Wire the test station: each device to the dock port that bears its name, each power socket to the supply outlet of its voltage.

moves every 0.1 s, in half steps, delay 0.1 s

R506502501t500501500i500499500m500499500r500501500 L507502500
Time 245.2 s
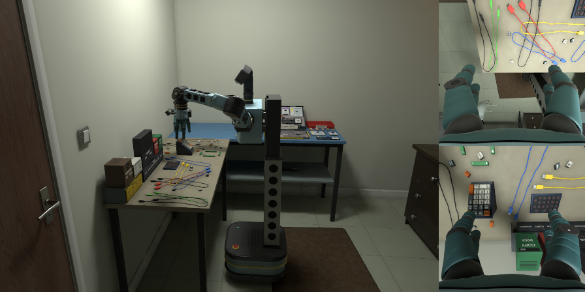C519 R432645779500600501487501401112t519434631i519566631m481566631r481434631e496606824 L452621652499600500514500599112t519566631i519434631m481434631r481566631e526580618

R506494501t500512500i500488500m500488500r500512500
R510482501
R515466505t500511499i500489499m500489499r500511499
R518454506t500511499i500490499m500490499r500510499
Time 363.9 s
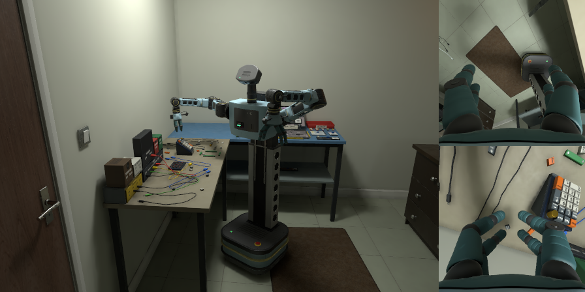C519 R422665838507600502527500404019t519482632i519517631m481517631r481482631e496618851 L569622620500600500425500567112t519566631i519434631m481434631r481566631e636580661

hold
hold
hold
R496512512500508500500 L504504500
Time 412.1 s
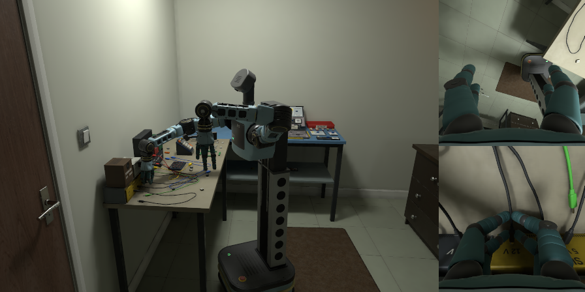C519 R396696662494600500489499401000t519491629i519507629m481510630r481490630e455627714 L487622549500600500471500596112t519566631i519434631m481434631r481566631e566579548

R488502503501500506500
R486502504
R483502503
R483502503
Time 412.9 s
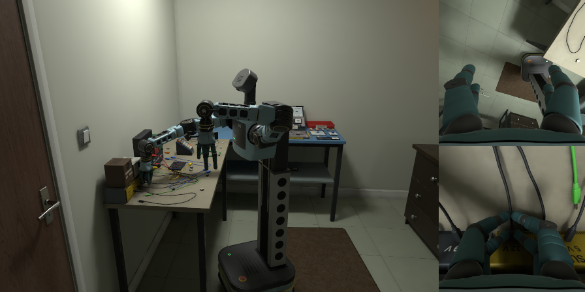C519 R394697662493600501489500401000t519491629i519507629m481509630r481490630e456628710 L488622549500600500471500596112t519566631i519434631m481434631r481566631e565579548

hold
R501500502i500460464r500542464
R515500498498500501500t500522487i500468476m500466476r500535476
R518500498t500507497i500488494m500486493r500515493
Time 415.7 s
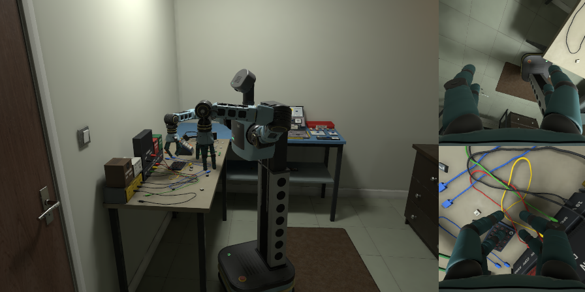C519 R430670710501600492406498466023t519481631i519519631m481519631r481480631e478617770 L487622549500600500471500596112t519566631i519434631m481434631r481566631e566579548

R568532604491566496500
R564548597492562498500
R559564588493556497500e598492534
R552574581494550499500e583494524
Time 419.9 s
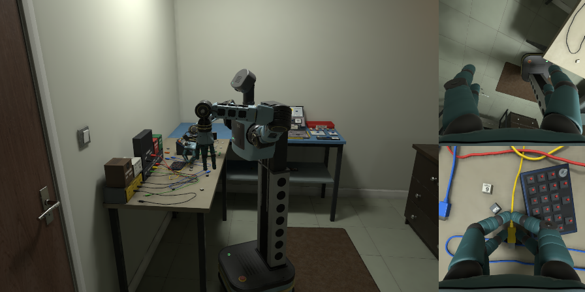C519 R449697744486592462406500535000t519493629i519505628m481513631r481486631e524613787 L487622549500600500471500596112t519566631i519434631m481434631r481566631e566579548

R522498574510492496500t500499500i500502500m500493497r500507498e507504500
R523500580510490496500t500506497i500491495m500484493r500516493e504506500
R524500581510490496500t500512494i500483491m500478488r500523489e507506500
R526500580510492496500t500510496i500486493m500478489r500522489
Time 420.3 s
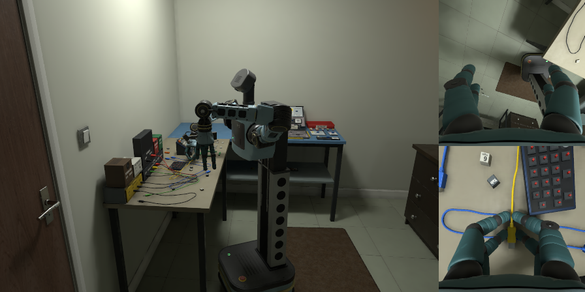C519 R452696756489593466405500531001t519491629i519508628m481513631r481486631e529612786 L487622549500600500471500596112t519566631i519434631m481434631r481566631e566579548

R526500580510492496500t500505498i500492496m500481491r500519491
R524504574511492498500t500498501i500502501m500491497r500509497
R521506565511492498500t500494502i500507503m500496499r500504499
R516514544
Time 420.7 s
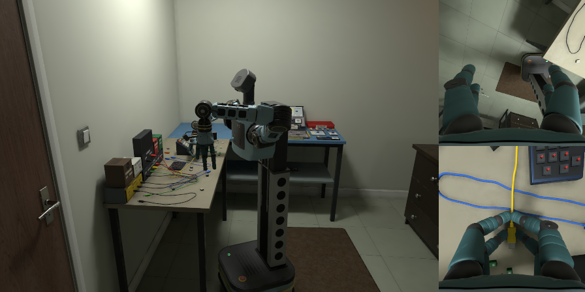C519 R456697772492595471403500526000t519492629i519506627m481513631r481486631e532612786 L487622549500600500471500596112t519566631i519434631m481434631r481566631e566579548

R510522524t500497501
R505520509t500498501i500504501m500498499r500503499
Rt500495501i500506501m500502499r500498499
Rt500493501i500508502m500505500r500495500
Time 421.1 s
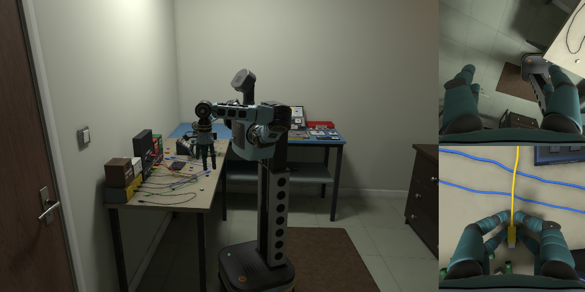C519 R457700776493596473403500524009t519487630i519512630m481514631r481486631e532612786 L487622549500600500471500596112t519566631i519434631m481434631r481566631e566579548

Rm500505500r500495500
R503500498i500504501
hold
hold
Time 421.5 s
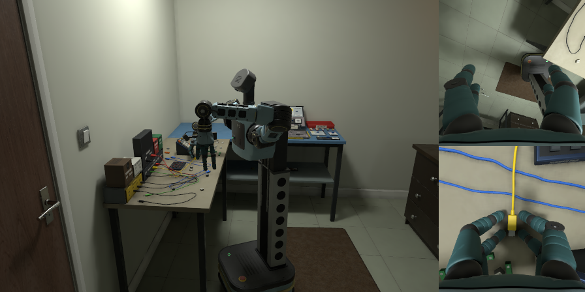C519 R457700776493596474403500524022t519481631i519519631m481519631r481481631e532612786 L487622549500600500471500596112t519566631i519434631m481434631r481566631e566579548

R503498498
R502484496502500499500
R502466496506500499500
R502458492518500496500
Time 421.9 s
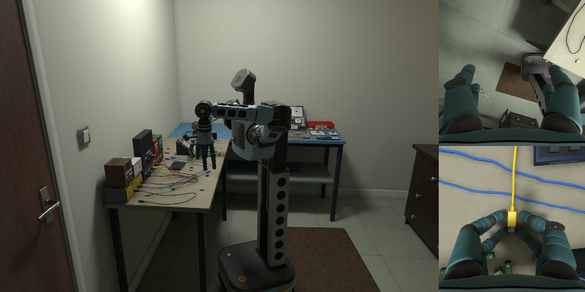C519 R457699776494596474403500524022t519481631i519519631m481519631r481480631e532612786 L487622549500600500471500596112t519566631i519434631m481434631r481566631e566579548

R503460489533500492500
R500468488537500491500
R500478488535500492500
R500488493523500495500
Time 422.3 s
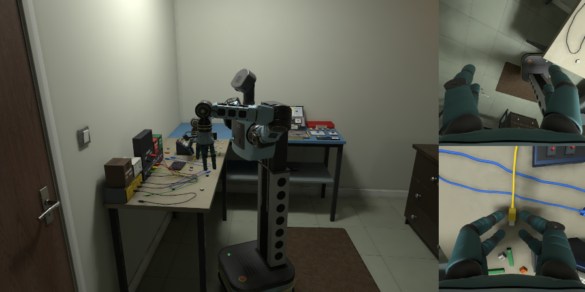C519 R457692775498600491403500524022t519481631i519519631m481519631r481480631e532608786 L487622549500600500471500596112t519566631i519434631m481434631r481566631e566579548

R502494496
hold
hold
hold
R502514492502504499500
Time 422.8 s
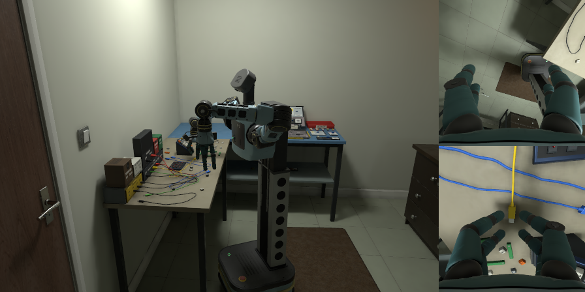C519 R457691775499600498403500524022t519481631i519519631m481519631r481480631e530607786 L487622549500600500471500596112t519566631i519434631m481434631r481566631e566579548

R501528486503506498500
R498540482503508498500e454520505
R500544484503506498500
R500540488
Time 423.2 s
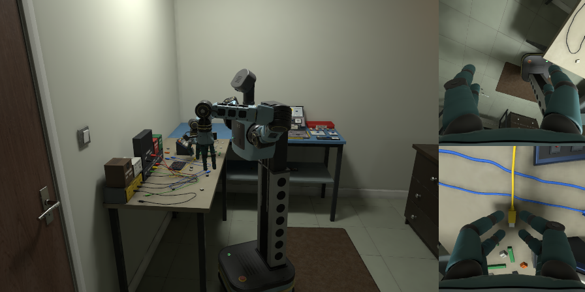C519 R457695773500600500404500527022t519481631i519519631m481519631r481480631e528608786 L487622549500600500471500596112t519566631i519434631m481434631r481566631e566579548

R502536492
R502524487
R499512479
R497506476
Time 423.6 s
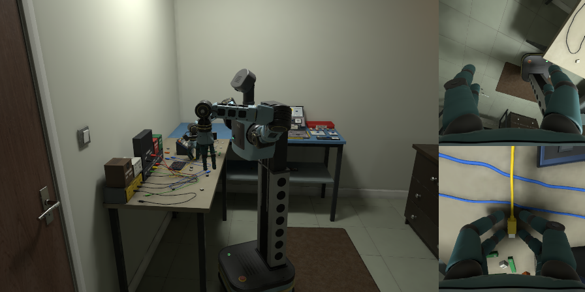C519 R456701772501600501404501528022t519481631i519519631m481519631r481480631e524609786 L487622549500600500471500596112t519566631i519434631m481434631r481566631e566579548

R498504478
R500504484
Ri500501500
R502504496500500500500
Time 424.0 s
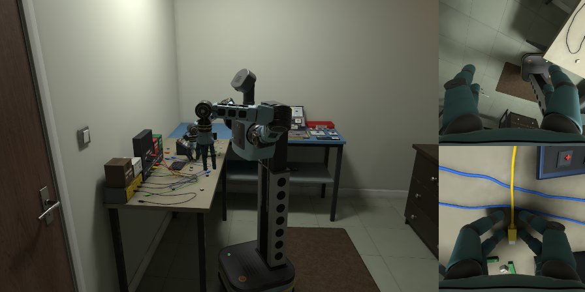C519 R455702768501600501404500528022t519481631i519518631m481519631r481480631e522610786 L487622549500600500471500596112t519566631i519434631m481434631r481566631e566579548

Rt500505500i500496500m500495500r500505500
hold
Rt500505500m500495500r500505500
Rt500505500i500496500m500495500r500505500
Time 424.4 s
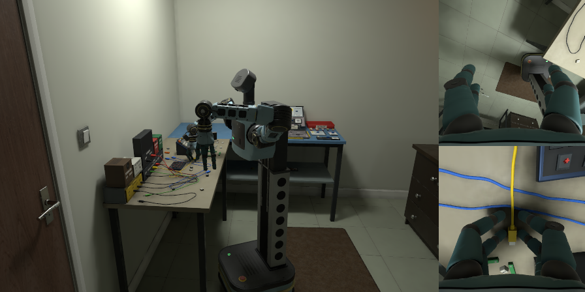C519 R455702768500600501404500528019t519483631i519517631m481517631r481482631e522610786 L487622549500600500471500596112t519566631i519434631m481434631r481566631e566579548

Rt500505500i500496500m500495500r500505500
Rt500501500i500499500m500498499r500502499
Rt500505498i500493498m500490497r500509497
Rt500508497i500487495m500484494r500516494
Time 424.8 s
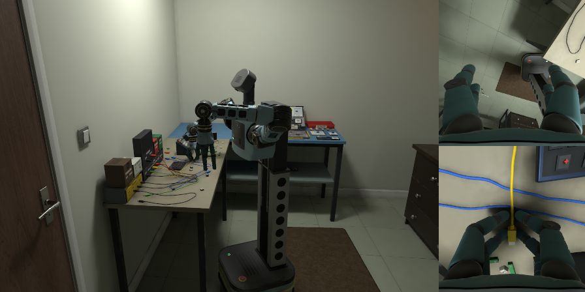C519 R455702768500600501404500528008t519488631i519513631m481514632r481486632e522610786 L487622549500600500471500596112t519566631i519434631m481434631r481566631e566579548

Rt500510496i500485493m500481492r500519492
hold
hold
R503486498t500515492i500476486m500470484r500529484
R503464498t500525483i500463471m500457468r500542468
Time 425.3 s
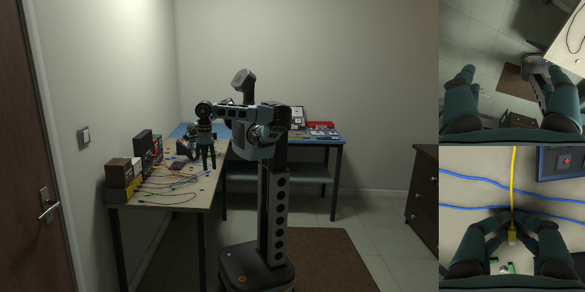C519 R455702768500600501404500528001t519492630i519509630m481513631r481487631e522610786 L487622549500600500471500596112t519566631i519434631m481434631r481566631e566579548

R501430497498500501500t500529479i500459464m500454460r500546460
R500404496497500502500
R499388494t500528480e516504500
R497382488496496500500
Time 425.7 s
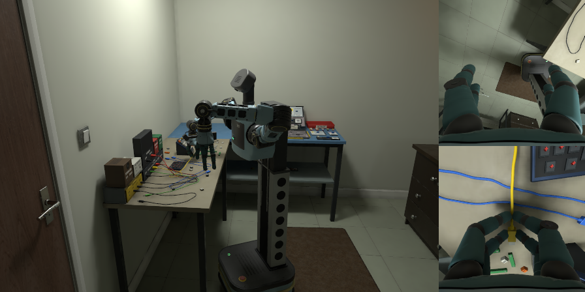C519 R455692768500600500404500528000t519493629i519508629m481512631r481488631e526608786 L487622549500600500471500596112t519566631i519434631m481434631r481566631e566579548

R490390469497486499500
R484402447497474499500
R476408423499462498500
R472408409499454498500
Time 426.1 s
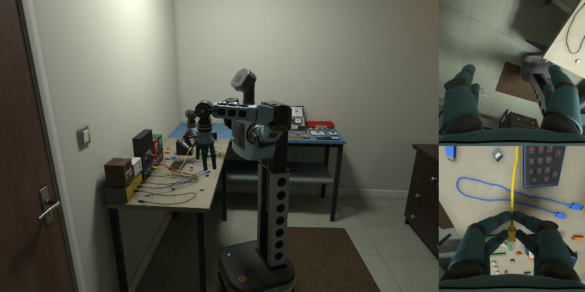C519 R453673763500600499402500522000t519493629i519508629m481512631r481488631e528609786 L487622549500600500471500596112t519566631i519434631m481434631r481566631e566579548

R471406403500450500500
R470406401500448500500
R471408403498448501500
R472412405497450499500
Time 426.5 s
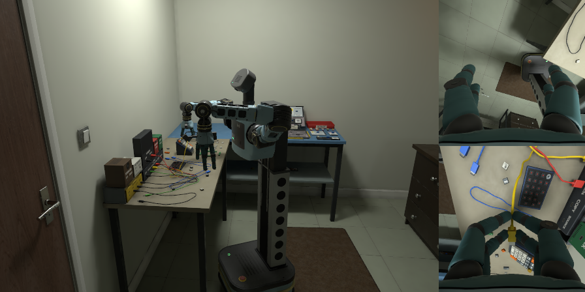C519 R448657748500600499400500494000t519493629i519508629m481512631r481488631e516611786 L487622549500600500471500596112t519566631i519434631m481434631r481566631e566579548

R475434402497450499500
R479460398500450500500
R482486387500446500500
R483500377500442500500
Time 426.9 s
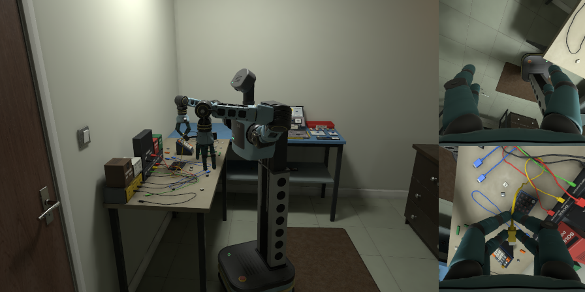C519 R443645732501600499406500465000t519493629i519508629m481512631r481488631e497613782 L487622549500600500471500596112t519566631i519434631m481434631r481566631e566579548

R482508371497438499500
R482512368497438499500
R481514369498438501500e404514416
R482514371498438501500e413508412
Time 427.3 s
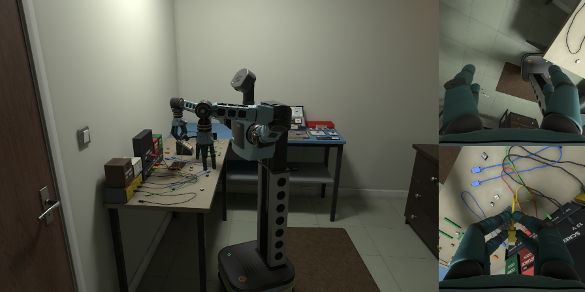C519 R439646711502600499424501435000t519493629i519508629m481512631r481488631e479615771 L487622549500600500471500596112t519566631i519434631m481434631r481566631e566579548

R480514376498440501500
R479514382498442501500e436500410
R468524402499454503500e449496421
R453538423500464504500e461498432
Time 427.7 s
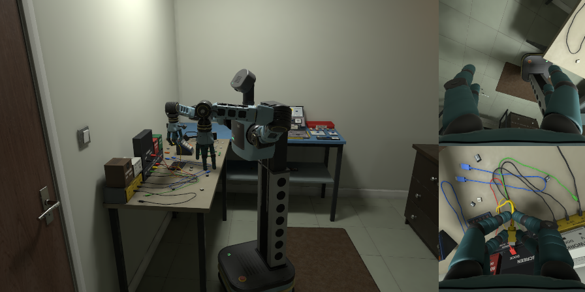C519 R435648690503600500452501412000t519493629i519508629m481512631r481488631e465616755 L487622549500600500471500596112t519566631i519434631m481434631r481566631e566579548

R431556441500472507500
R415568446501476509500
R405576448500478512500
R403580449500478512500
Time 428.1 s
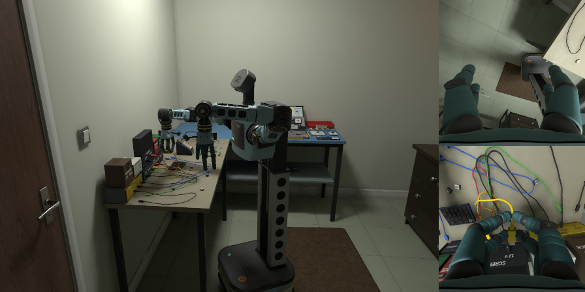C519 R426655679501600501469501405000t519493629i519508629m481512631r481488631e459617743 L487622549500600500471500596112t519566631i519434631m481434631r481566631e566579548

R407576451500480512500
R416570458502482511500
R432556466501486509500
R451540478500488507500
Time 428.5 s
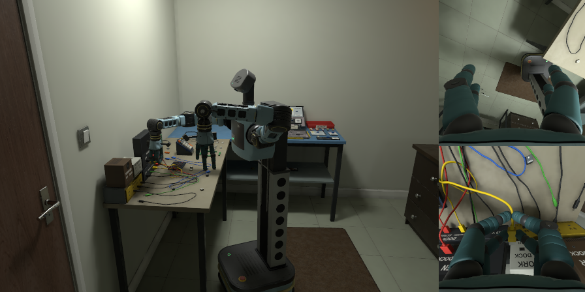C519 R408669669496600501482501402000t519493629i519508629m481512631r481488631e455621730 L487622549500600500471500596112t519566631i519434631m481434631r481566631e566579548

R472522489
R489510497
hold
R503502501499500503500
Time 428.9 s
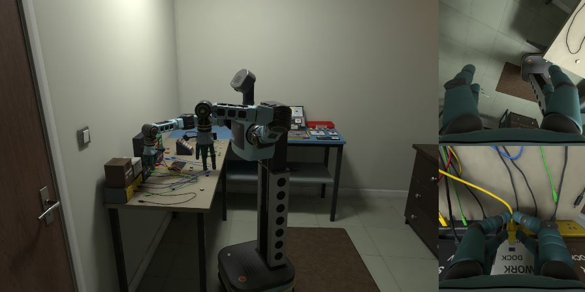C519 R401674666494600501488500401000t519493629i519508629m481512631r481488631e455622724 L487622549500600500471500596112t519566631i519434631m481434631r481566631e566579548

hold
hold
hold
hold
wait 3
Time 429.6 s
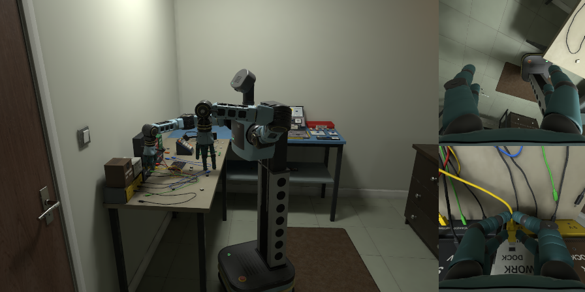C519 R401675666492600501488500401000t519493629i519508629m481512631r481488631e455622725 L487622549500600500471500596112t519566631i519434631m481434631r481566631e566579548

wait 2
R502500499501500506500
R500500500501500513500
R496500500501500513500
R494500501
R494500501
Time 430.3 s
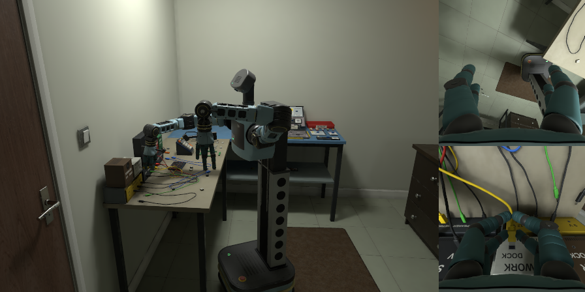C519 R400675666487599501488500401000t519493629i519508629m481512631r481488631e455622726 L487622549500600500471500596112t519566631i519434631m481434631r481566631e566579548

R496500500
R496500500
R496500500
R496500500
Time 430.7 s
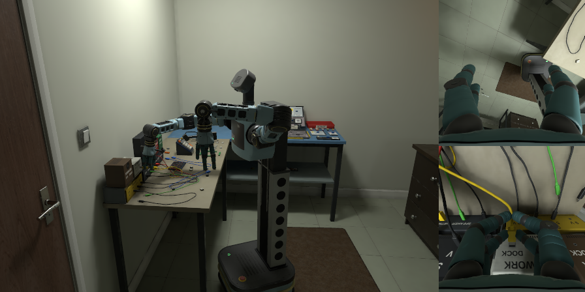C519 R398675666486599501488500401000t519493629i519508629m481512631r481488631e455622725 L487622549500600500471500596112t519566631i519434631m481434631r481566631e566579548

R493500500501500502500
R493500500500500504500
R491500501e500498488
R491502501500500504500e499498487
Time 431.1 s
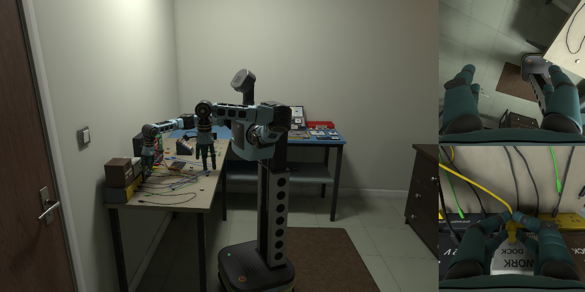C519 R396675666486599502488500401000t519493629i519508629m481512631r481488631e455622724 L487622549500600500471500596112t519566631i519434631m481434631r481566631e566579548

R489502502500500504500e500498488
R487502501
R483502503
R480502503
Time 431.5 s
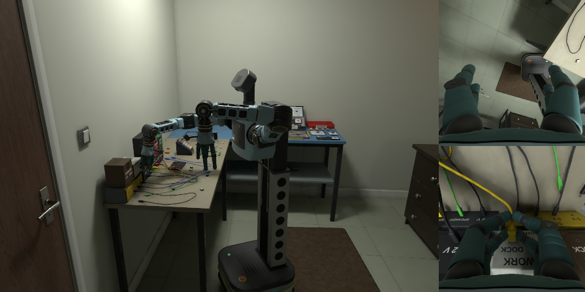C519 R395675666484599502488500401000t519493629i519508629m481512631r481488631e455621724 L487622549500600500471500596112t519566631i519434631m481434631r481566631e566579548

R479502504
R479502504
R479504504
R479504504
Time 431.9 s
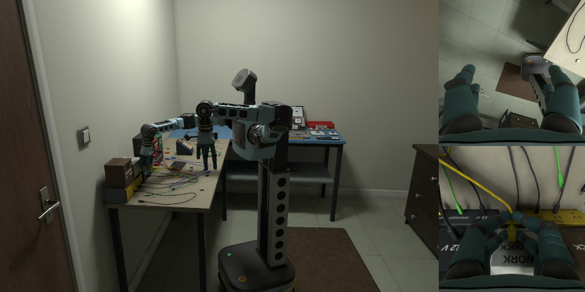C519 R394674666484599502488500401000t519493629i519507629m481512631r481488631e454621722 L488622549500600500471500596112t519566631i519434631m481434631r481566631e565579548

hold
hold
R498502501m500455461
R513500499t500521486i500467475m500462472r500539471
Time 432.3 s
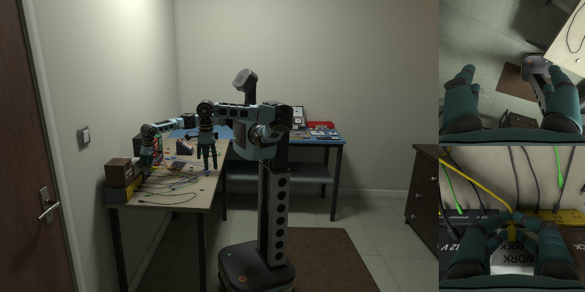C519 R394674666484599502488500401000t519493629i519508629m481512631r481488631e454621721 L488622549500600500471500596112t519566631i519434631m481434631r481566631e565578548

R515500498t500506497i500487493m500482491r500518491
R513500499500500500500t500493501i500506501m500502499r500499499
Rt500491502i500510502m500505500r500495500
R511498498t500490502i500511502m500505500r500495500
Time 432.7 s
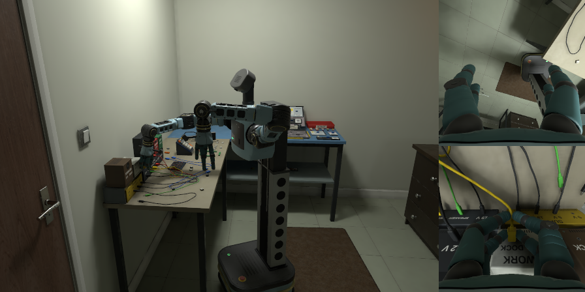C519 R394675666483599502488500401002t519491629i519509629m481513631r481487631e454621724 L486622549500600500471500596112t519566631i519434631m481434631r481566631e565579548

Rt500494501i500507501r500496500
R508496498t500495500i500506500m500505500r500495500
R511480498i500503500m500503500
R522460498r500498500
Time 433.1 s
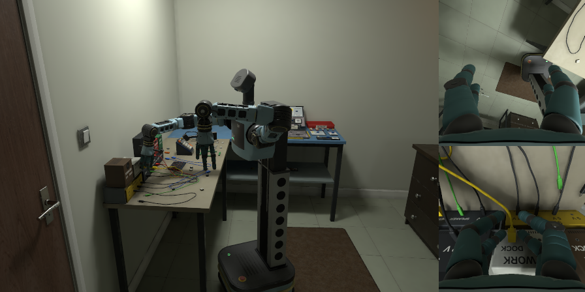C519 R395674666483599502488500401022t519481631i519518631m481518631r481482631e454621724 L487622549500600500471500596112t519566631i519434631m481434631r481566631e566579548

R542454503499504498500
R560460506500508496500
R566474509500510493500
R562484509500510493500e504494526
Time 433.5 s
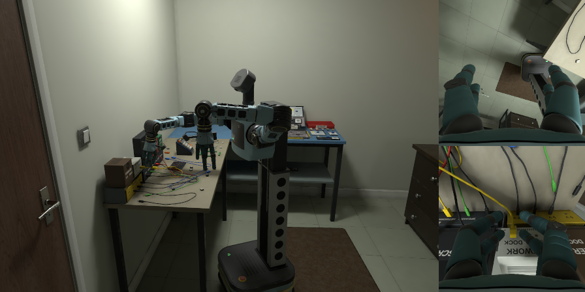C519 R400668667484599502486499401025t519479631i519520631m481520631r481479631e455619728 L487622549500600500471500596112t519566631i519434631m481434631r481566631e566579548

R544494506e503496517
Re501498506
hold
hold
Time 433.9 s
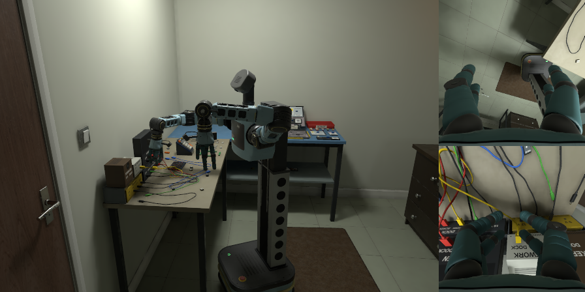C519 R408666668487599502482500402025t519479631i519520631m481520631r481479631e455618732 L487622549500600500471500596112t519566631i519434631m481434631r481566631e566579548

hold
hold
B499498500
B496491500
R504500500 B492482500
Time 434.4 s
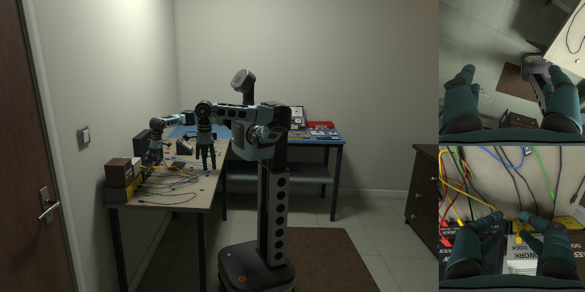C519 R408666668487599502482500402025t519479631i519520631m481520631r481479631e456618732 L487622549500600500471500596112t519566631i519434631m481434631r481566631e566579548

B488472500
B484463500
B481455500
B478449500
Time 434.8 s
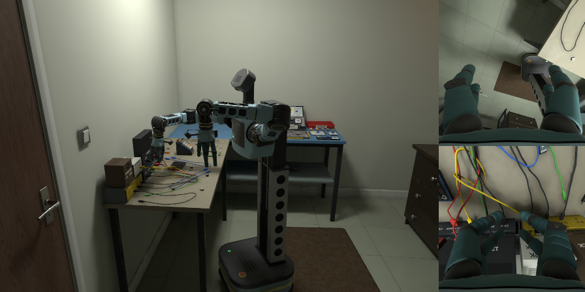C519 R409666677487599503482500402025t519479631i519520631m481520631r481479631e457618744 L488622558500600500471500596112t519566631i519434631m481434631r481566631e567579560

B476444500
B474440500
B473438500
B473437500
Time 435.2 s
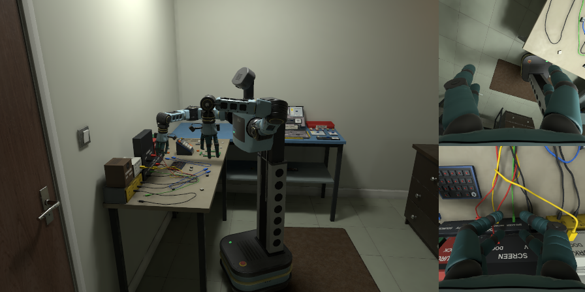C519 R412666705487599503482500402025t519479631i519520631m481520631r481479631e459618769 L490622586500600500471500596112t519566631i519434631m481434631r481566631e570579585

B473437500
B474439500
B476443500
B478449500
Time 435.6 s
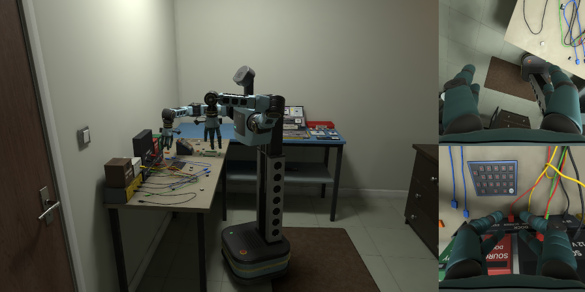C519 R415666731487599502482500402025t519479631i519520631m481520631r481479631e462618798 L493622612500600500471500596112t519566631i519434631m481434631r481566631e572579614

B481455500
B484463499
B488471500
B491480500
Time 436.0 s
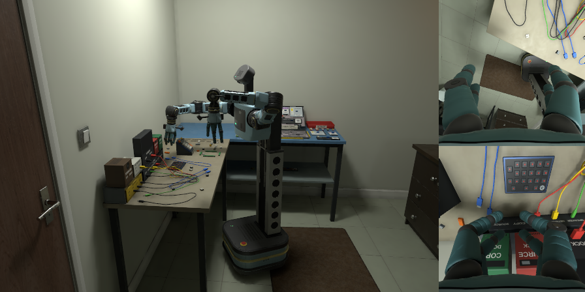C519 R417666756487599502482500402025t519479631i519520631m481520631r481479631e464618819 L495622637500600500471500596112t519566631i519434631m481434631r481566631e574579635

B496490500
hold
hold
hold
